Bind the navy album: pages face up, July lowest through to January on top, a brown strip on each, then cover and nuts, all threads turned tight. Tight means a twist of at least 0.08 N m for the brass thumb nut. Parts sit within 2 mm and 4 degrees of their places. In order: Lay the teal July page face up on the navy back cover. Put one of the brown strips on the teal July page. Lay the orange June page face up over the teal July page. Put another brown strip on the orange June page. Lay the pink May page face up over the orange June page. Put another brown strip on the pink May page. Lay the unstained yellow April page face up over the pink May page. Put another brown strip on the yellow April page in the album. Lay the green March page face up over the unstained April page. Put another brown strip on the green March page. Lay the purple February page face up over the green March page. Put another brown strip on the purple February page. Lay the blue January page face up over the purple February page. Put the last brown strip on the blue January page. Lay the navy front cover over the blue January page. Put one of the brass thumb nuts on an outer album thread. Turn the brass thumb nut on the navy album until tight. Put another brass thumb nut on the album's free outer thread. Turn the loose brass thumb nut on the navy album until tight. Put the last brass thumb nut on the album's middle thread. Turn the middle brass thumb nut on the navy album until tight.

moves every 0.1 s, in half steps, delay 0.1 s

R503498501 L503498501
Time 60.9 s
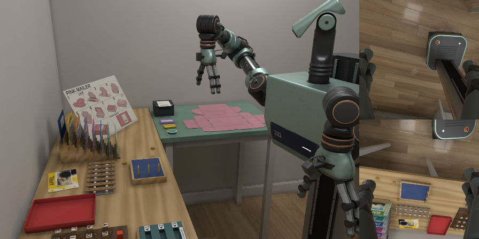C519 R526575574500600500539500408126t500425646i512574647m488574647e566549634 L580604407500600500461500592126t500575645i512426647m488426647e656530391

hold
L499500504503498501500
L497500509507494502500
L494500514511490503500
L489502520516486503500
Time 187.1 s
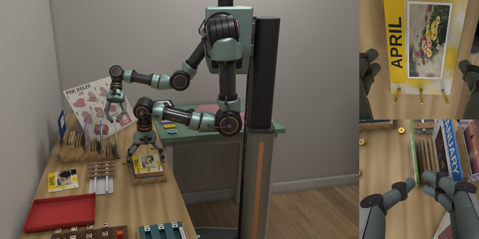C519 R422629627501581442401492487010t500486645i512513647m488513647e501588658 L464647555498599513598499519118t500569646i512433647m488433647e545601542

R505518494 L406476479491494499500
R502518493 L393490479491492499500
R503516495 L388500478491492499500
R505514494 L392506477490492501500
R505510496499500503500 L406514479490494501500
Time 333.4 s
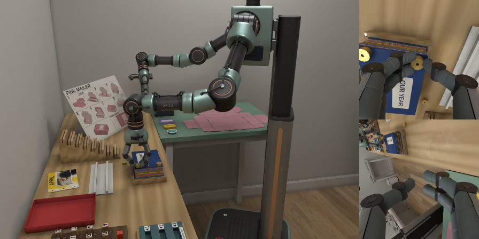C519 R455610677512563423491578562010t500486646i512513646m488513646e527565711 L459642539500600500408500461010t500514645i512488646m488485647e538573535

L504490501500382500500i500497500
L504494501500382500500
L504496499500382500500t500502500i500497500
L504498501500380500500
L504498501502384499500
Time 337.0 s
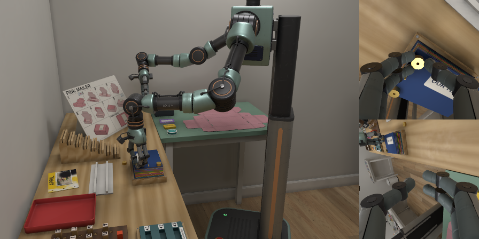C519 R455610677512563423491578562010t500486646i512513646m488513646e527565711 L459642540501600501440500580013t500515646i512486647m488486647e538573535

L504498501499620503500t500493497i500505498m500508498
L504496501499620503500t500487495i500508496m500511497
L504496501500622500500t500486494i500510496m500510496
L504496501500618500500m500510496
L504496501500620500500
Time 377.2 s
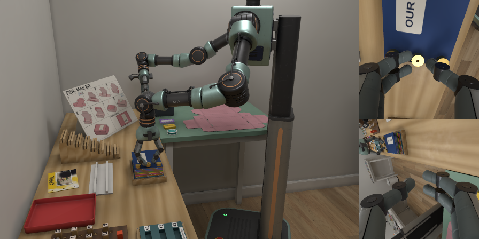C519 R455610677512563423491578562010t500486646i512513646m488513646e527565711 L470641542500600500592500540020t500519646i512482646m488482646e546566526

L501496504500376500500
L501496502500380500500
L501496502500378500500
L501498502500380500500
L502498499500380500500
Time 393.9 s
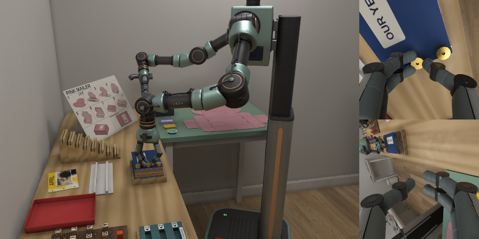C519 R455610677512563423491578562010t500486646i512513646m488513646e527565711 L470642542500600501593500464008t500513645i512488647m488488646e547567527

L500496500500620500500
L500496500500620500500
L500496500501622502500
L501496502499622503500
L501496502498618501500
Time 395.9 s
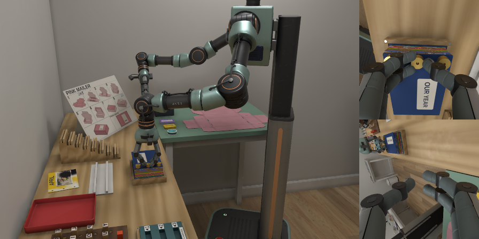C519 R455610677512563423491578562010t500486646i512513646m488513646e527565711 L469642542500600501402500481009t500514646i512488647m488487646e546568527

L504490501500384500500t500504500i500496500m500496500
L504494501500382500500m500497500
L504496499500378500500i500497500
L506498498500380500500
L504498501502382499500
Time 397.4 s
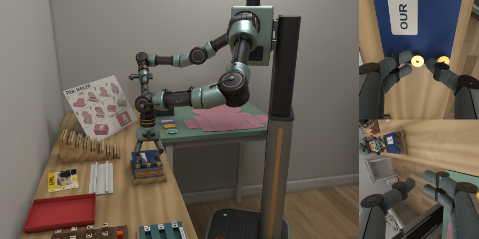C519 R455610677512563423491578562010t500486646i512513646m488513646e527565711 L470641542500600500599500517020t500519646i512482647m488482647e547566526

L501498504500380500500
L501498502500378500500
L500496500500380500500
L500496500500376500500
L503496501500376500500
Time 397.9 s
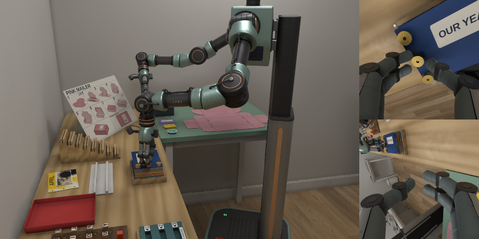C519 R455610677512563423491578562010t500486646i512513646m488513646e527565711 L469641542500600500520500598020t500519646i512482647m488482647e546567527

L503498501500378500500
L502500499500378500500
L499506498500376500500
L500508500500402500500
L503504501500448500500
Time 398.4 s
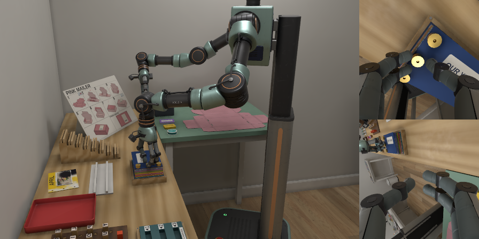C519 R455610677512563423491578562010t500486646i512513646m488513646e527565711 L469641542500600500423500564020t500519646i512482647m488482647e546568527

hold
hold
hold
L503496501500520500500t500495500i500506500m500505500
L503496501500544500500
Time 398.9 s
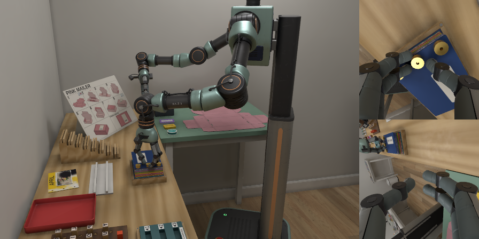C519 R455610677512563423491578562010t500486646i512513646m488513646e527565711 L469642542500600500410500544020t500519646i512482647m488482647e546568528

L503498501500576500500t500495500i500506500m500505500
L505498503500602500500i500506499m500505500
L505498503501614502500t500493497i500506497m500505498
L505498503501620502500t500485493i500512495m500510496
L505498503500620500500t500478489i500516492m500515493
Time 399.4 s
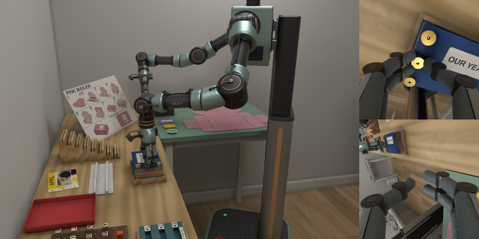C519 R455610677512563423491578562010t500486646i512513646m488513646e527565711 L469642542500600500461500592011t500515646i512487647m488486647e546568528

L504498501500622500500
L506498500500618500500i500516493m500515494
L506498498501620502500i500516493
L506502498501622502500t500487493i500513494m500513494
L506502498500622500500
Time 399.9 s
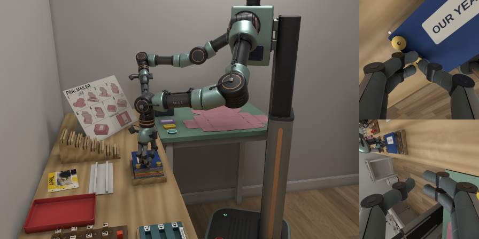C519 R456610677512563423491578562010t500486646i512513646m488513646e527565711 L469642542500600500552500585000t500507642i512491645m488489646e546567527

L506502498498602501500
L503502497498572501500
L503502497500550500500
L503502497500542500500
L503502497500540500500
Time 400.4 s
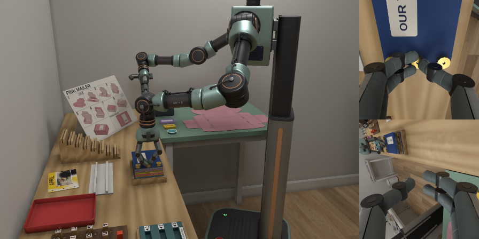C519 R456610677512563423491578562010t500486646i512513646m488513646e527565711 L470642542500600500599500515000t500507642i512491645m488489646e546567527

L503502497499540503500
L503502497499540503500
L501502497498540501500
L501502497500542500500
L501502497500542500500
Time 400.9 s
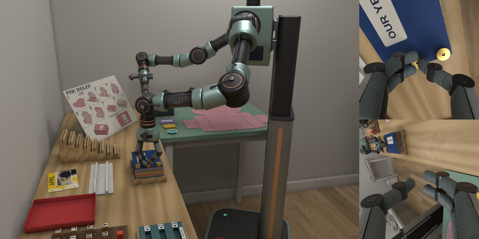C519 R456610677512563423491578562010t500486646i512513646m488513646e527565711 L470642542500600501598500478000t500507642i512491646m488489646e547567527

L501502497500534500500
L501502497498524501500
L503498501500496500500
hold
hold
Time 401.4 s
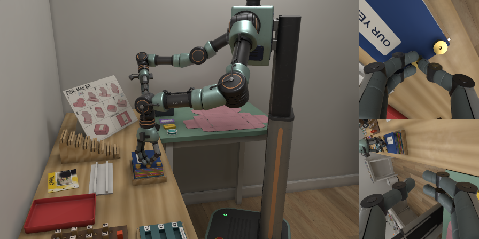C519 R456610677512563423491578562010t500486646i512513646m488513646e527565711 L470642542501600500589500454000t500507642i512491645m488489646e546567527

hold
hold
L502498499500510500500
L502498499501520502500
L502498499501516502500
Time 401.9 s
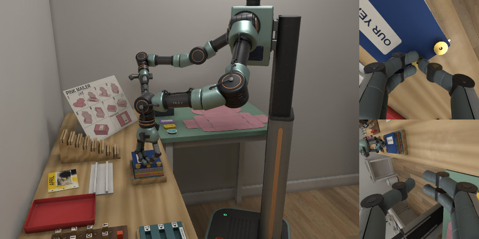C519 R455610677512563423491578562010t500486646i512513646m488513646e527565711 L470642542501600501588500452000t500507642i512491645m488489646e546567527

hold
L503498501500502500500
hold
Li500513494
Lt500492496i500508496m500509496
Lt500503500i500499499m500500499
Lt500511503i500492501m500494501
Lt500512503i500491501m500493501
Lt500513504i500491502m500492502
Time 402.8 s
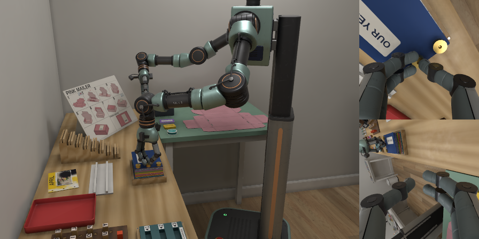C519 R455610677512563423491578562010t500486646i512513646m488513646e527565711 L470642542501600501585500448002t500509642i512490645m488488645e546567527

Lt500510503i500496501m500497501
Lt500502500
Lt500499500
Lt500497499
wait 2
Rt500492500i500508501m500509501 L497476497t500508500i500492500m500492500
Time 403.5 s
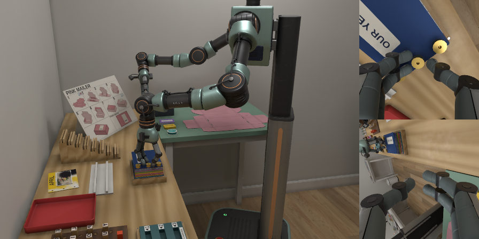C519 R455610677512563423491578562010t500486646i512513646m488513646e527565711 L470642542501600501585500448020t500519646i512482647m488482647e546567527

Rt500483500i500517501m500517501 L489452493t500515500i500485500m500485500
Rt500481500i500519500m500519500 L469428482
L454416474
L446408469
L451414471
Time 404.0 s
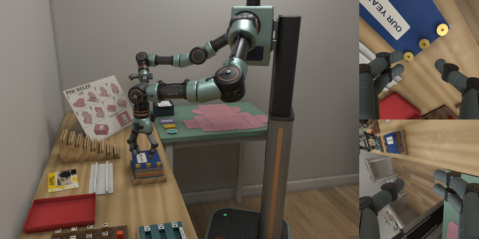C519 R456610677512563423491578562046t500468646i512531647m488530647e527565711 L464629538500600501585500448047t500533646i512469647m488469647e541560524

Ri500501500 L464432478
L476454484
L489476493
hold
hold
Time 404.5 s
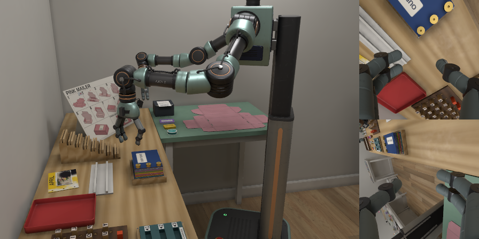C519 R455610677512563423491578562051t500465646i512533647m488533646e527565711 L455615533501600501585500448049t500534645i512467647m488467647e534558525

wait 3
R505498503
hold
L504496501
hold
hold
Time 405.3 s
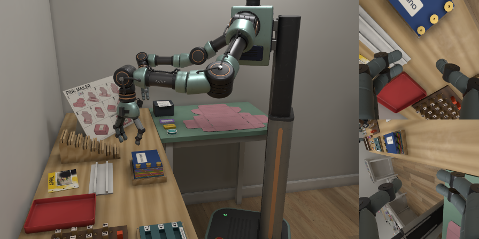C519 R456610677512563423491578562051t500465646i512533647m488533646e527565711 L454614533501600501585500448049t500534645i512467647m488467647e534558525

hold
hold
hold
hold
hold
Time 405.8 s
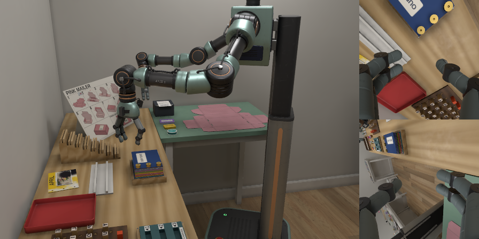C519 R456610677512563423491578562051t500465646i512533647m488533646e527565711 L454614533501600501585500448049t500534645i512467647m488467647e534558525

hold
hold
hold
hold
hold
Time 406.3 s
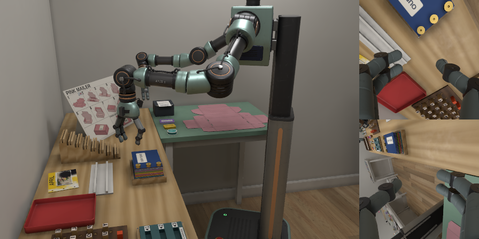C519 R456610677512563423491578562051t500465646i512533647m488533646e527565711 L454614533501600501585500448049t500534645i512467647m488467647e534558525

done
